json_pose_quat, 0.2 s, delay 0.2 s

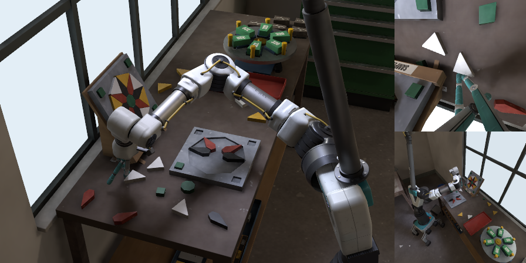R 709 -328 828, 6 -33 -94, 76 63 -18, 48, tips 0 79 173, -2 8 213, -1 -3 212. Base. Camera 565 953 1974, -6 -79 -61, -100 8 -1
{"arm": {"position": [0.709, -0.328, 0.828], "rotation": [0.097, 0.407, 0.897, -0.143], "gripper": 0.048, "thumb": [0.000, 0.079, 0.173], "index": [-0.002, 0.008, 0.213], "middle": [-0.001, -0.003, 0.212]}, "base": [0.000, 0.000, 0.000]}

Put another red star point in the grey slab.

{"arm": {"position": [0.709, -0.321, 0.855], "rotation": [0.096, 0.408, 0.897, -0.142], "gripper": 0.045, "thumb": [0.000, 0.078, 0.173], "index": [-0.004, 0.006, 0.212], "middle": [0.000, -0.001, 0.212]}}
